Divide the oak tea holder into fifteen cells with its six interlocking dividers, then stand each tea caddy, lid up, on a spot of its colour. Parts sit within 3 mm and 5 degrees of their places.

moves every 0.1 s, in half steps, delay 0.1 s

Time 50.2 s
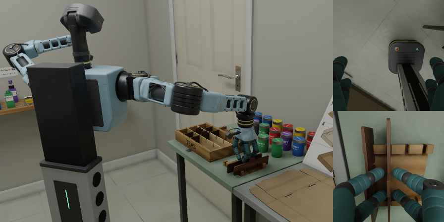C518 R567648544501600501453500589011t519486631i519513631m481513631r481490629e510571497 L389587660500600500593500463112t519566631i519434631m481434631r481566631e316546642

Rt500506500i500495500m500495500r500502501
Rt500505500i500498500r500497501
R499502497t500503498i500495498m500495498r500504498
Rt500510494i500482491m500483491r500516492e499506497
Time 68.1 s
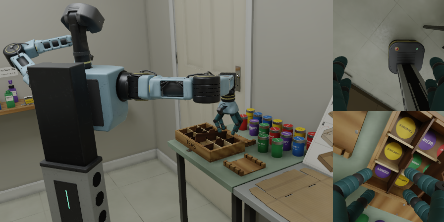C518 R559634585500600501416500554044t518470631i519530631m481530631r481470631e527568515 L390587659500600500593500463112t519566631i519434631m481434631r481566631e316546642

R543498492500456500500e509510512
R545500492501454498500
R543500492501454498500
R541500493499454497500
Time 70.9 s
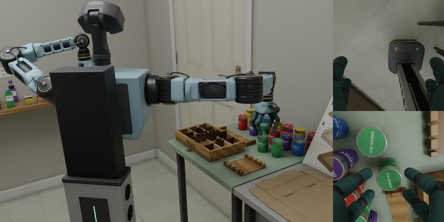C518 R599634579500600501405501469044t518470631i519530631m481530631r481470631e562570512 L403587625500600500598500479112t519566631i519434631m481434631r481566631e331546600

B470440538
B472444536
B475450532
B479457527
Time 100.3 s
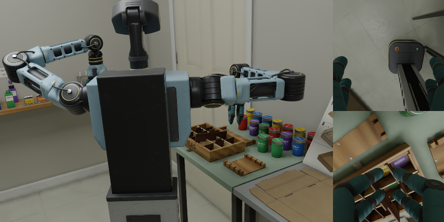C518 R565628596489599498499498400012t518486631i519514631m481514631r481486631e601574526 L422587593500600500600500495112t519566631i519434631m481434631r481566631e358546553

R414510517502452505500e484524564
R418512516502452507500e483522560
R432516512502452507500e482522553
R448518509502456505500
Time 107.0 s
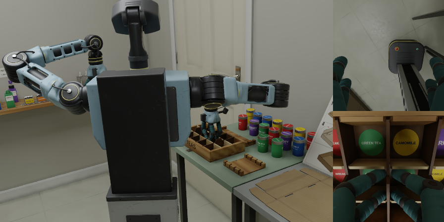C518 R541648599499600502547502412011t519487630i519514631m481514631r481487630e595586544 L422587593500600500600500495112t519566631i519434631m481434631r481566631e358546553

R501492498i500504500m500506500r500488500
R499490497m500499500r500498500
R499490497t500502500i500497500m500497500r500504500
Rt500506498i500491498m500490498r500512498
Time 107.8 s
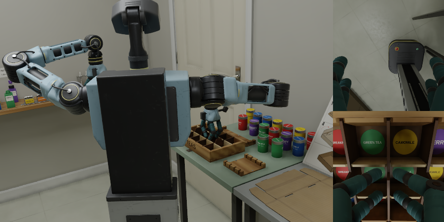C518 R541646599499600502547502412014t519483629i519513629m481515629r481484629e595585544 L421587593500600500600500495112t519566631i519434631m481434631r481566631e358546553

hold
R499492497t500499500
R499480497
R501464498
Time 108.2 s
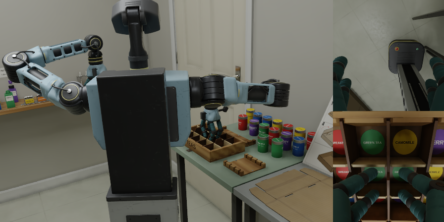C518 R541645599499600502547502412029t519477631i519522631m481523631r481477631e595585544 L421587593500600500600500495112t519566631i519434631m481434631r481566631e358546553

R504452499t500498500i500502500m500502500r500498500
R520450503500512500500t500493500i500508500m500507500r500493500
R538454507500526500500
R556464511498540499500
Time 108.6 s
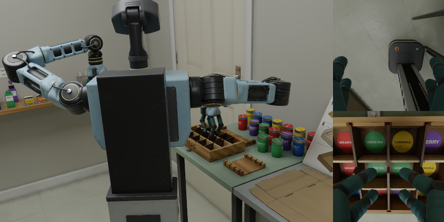C518 R542638599499600502545502411033t519475631i519524631m481525631r481475631e596583543 L421587593500600500600500495112t519566631i519434631m481434631r481566631e358546553

R567474515500546500500
R571482514498548499500
R571486514500548500500
R571488514500548500500
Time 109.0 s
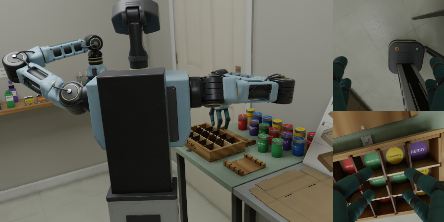C518 R553633601499600502522502402044t519470631i519530631m481530631r481471631e598580539 L422587593500600500600500495112t519566631i519434631m481434631r481566631e358546553

R571492514500548500500
R573494515500548500500
R571496514500546500500
R573496517501546498500
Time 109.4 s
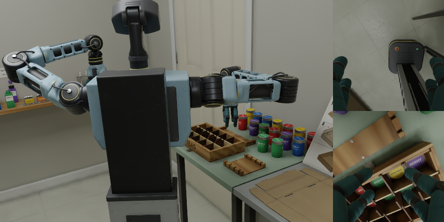C518 R565632604499600501493501400044t519470631i519530631m481530631r481470631e599578535 L422587593500600500600500495112t519566631i519434631m481434631r481566631e358546553

R571498516499546497500
R571498516499548497500
R571500514500548500500
R571500514500548500500
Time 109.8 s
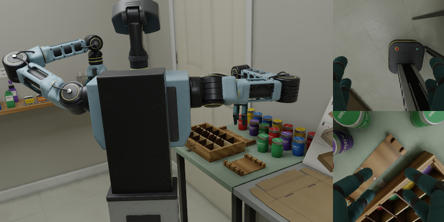C518 R578631607500600501465501406044t519470631i519530631m481530631r481470631e600577533 L422587593500600500600500495112t519566631i519434631m481434631r481566631e358546553

R573502515500548500500
R571502514501548498500
R571504514501546498500
R567506515501546498500
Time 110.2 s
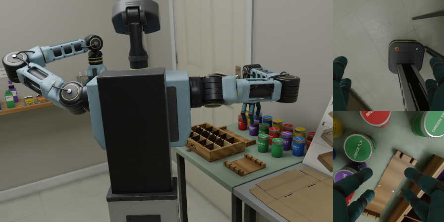C518 R590632610499600501440500420044t519470631i519530631m481530631r481470631e599577534 L422587593500600500600500495112t519566631i519434631m481434631r481566631e358546553

R563508513500546500500
R553510512500548500500
R544510509501548498500
R526508505501536498500e498498512
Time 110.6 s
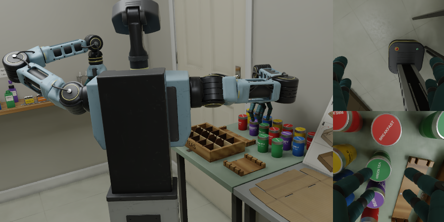C518 R602633613499600501420500440044t519470631i519530631m481530631r481470631e599578536 L422587593500600500600500495112t519566631i519434631m481434631r481566631e358546553

hold
R503500499
hold
hold
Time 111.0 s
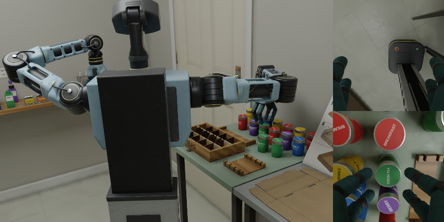C518 R605635613500600501412500453044t519470631i519530631m481530631r481470631e599578537 L422587593500600500600500495112t519566631i519434631m481434631r481566631e358546553

R499518497
R501538496
R501548496
R501542496t500506500i500494500m500495500r500506500
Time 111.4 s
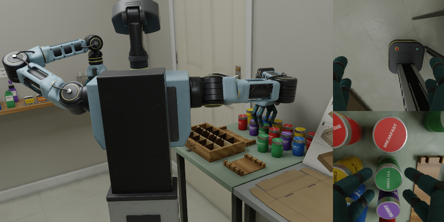C518 R606639613500600501412500453044t519470631i519530631m481530631r481470631e599579537 L422587593500600500600500495112t519566631i519434631m481434631r481566631e358546553

R499526497
R497514497t500506500m500495500
Rt500504500i500495500m500495500r500504500
Rt500506499i500491498m500492499r500509498
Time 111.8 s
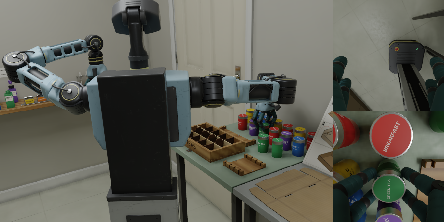C518 R606644613500600501412500453033t519476631i519525631m481525631r481476631e598580537 L422587593500600500600500495112t519566631i519434631m481434631r481566631e358546553

Rt500510497i500484495m500485496r500516495
Rt500512496i500483494m500483495r500518494
Rt500507497i500489496m500489496r500512496
Rt500504499i500493498m500493498r500508498
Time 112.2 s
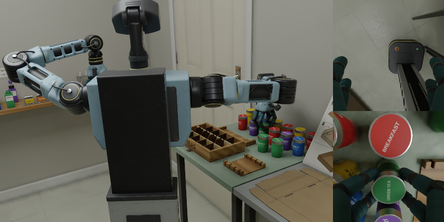C518 R606644613500600501412500453026t519479631i519522631m481522631r481479631e598580537 L422587593500600500600500495112t519566631i519434631m481434631r481566631e358546553

Rt499502499i500495498m500496498r500505498
Rt499502500i500495499m500496499r500504499
R498496499i500495499
Rt500505499i500492498m500492498r500508498
Rm500491497r500509497
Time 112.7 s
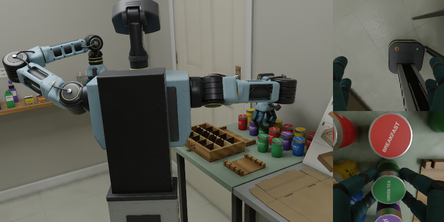C518 R606644613500600501412500453028t519478631i519522631m481523631r481478631e598580537 L422587593500600500600500495112t519566631i519434631m481434631r481566631e358546553

Rm500492498r500508498
R499498497t499504499i500493498m500493498r500507498
Rt499503499i500494499m500494499
R497486497m500495499r500505499
R492464497i500495499
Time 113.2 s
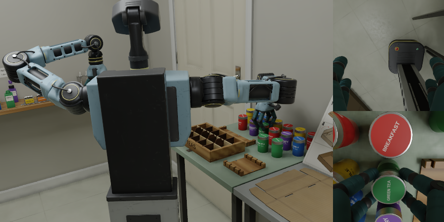C518 R606644613500600501412500453027t519479631i519522631m481523631r481478631e598580537 L422587593500600500600500495112t519566631i519434631m481434631r481566631e358546553

R476440496
R451424496t500503499
R422424494498500499500
R400434495
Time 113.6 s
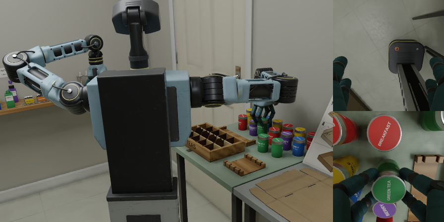C518 R602636613500600501412500453028t519478631i519522631m481523631r481478631e599578536 L422587593500600500600500495112t519566631i519434631m481434631r481566631e358546553

R387454495i500494498m500494498r500506498
R379470496m500493498
R375484495i500493498r500507498
R373492494t500504499m500493498r500508498
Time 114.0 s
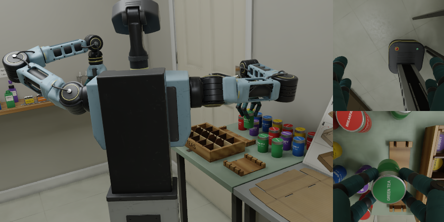C518 R584627612501600501412501453027t519478631i519522631m481523631r481478631e599577537 L422587593500600500600500495112t519566631i519434631m481434631r481566631e358546553

R373498494t500505499i500492498m500491498r500509498
R373500494i500491498e482510547
R386506492
R409514494i500492498m500492498r500508498
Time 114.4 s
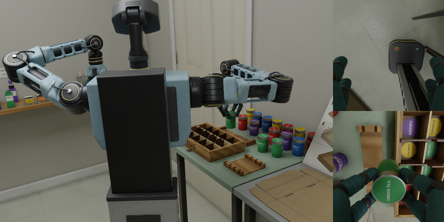C518 R566626612501600501411501454027t519479631i519522631m481522631r481478631e596580543 L422587593500600500600500495112t519566631i519434631m481434631r481566631e358546553

R440516496t499504499i500494498m500494498r500507498
R467512497t499503499i500495498m500495498r500506498
R488504498499500502500t499502499i500496499
Rr500505499
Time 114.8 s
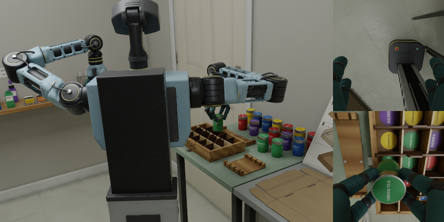C518 R550628611500600500412500453027t519479631i519522631m481523631r481478631e594581549 L421587593500600500600500495112t519566631i519434631m481434631r481566631e358546553

Rt500504499i500493498m500492498r500507498
Rt500507498i500489497m500489497r500511497
Rt500508498i500488497m500487496r500513496
hold
R501500498t499506498i500489497m500489496r500512496
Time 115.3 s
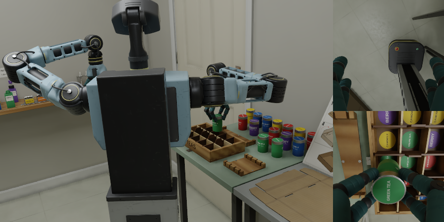C518 R550628611499600500412499453026t519479630i519522630m481522630r481479631e594581549 L421587593500600500600500495112t519566631i519434631m481434631r481566631e358546553

Ri500490497m500490497r500510497
Rt499505499i500491498m500491498r500509498
R501500498i500492498
hold
Rt500505499
R501502498t500504499i500493498m500493498r500507498
R501520498t500503499i500494499m500494498r500506498
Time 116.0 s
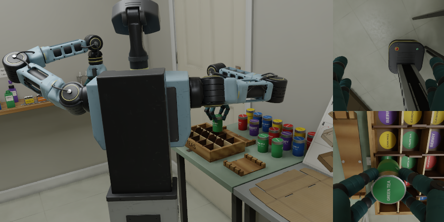C518 R550629611499600500412499453027t519479631i519522631m481522631r481478631e594581549 L422587593500600500600500495112t519566631i519434631m481434631r481566631e358546553

R503542499i500495499m500495498
R501558498t499502499i500496499r500505498
R501560498502500501500t499503499i501495498r501506498
R499548497t499504499i501493498m501492498r501508498
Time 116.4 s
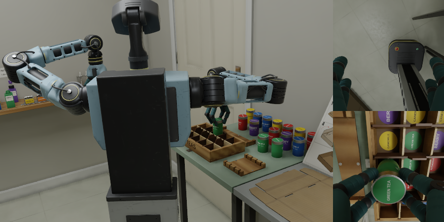C518 R551635611499600500412499453027t519478631i519522631m481523630r481478631e594583548 L421587593500600500600500495112t519566631i519434631m481434631r481566631e358546553

R499532497t500504499m500493498r500507498
R499516497t500501500i500498500m500498500r500502500
R501506498t500499500i500501500m500501500r500499500
R501498498t500496500i500504500m500504500r500496500
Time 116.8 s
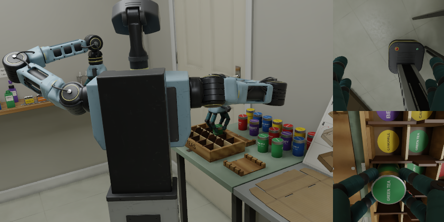C518 R551642611499600501412500453028t519478631i519522631m481523630r481478630e594585548 L422587593500600500600500495112t519566631i519434631m481434631r481566631e358546553

R501492498t500494500i500505500m500505500r500495500
R501482498t500493500i500507500m500507500r500493500
R499476497m500504500r500495500
R499480497i500503500
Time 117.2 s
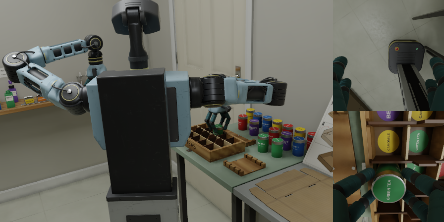C518 R551641611499600501412500453038t519473631i519527631m481527631r481473631e594585548 L422587593500600500600500495112t519566631i519434631m481434631r481566631e358546553

hold
hold
hold
R504476499
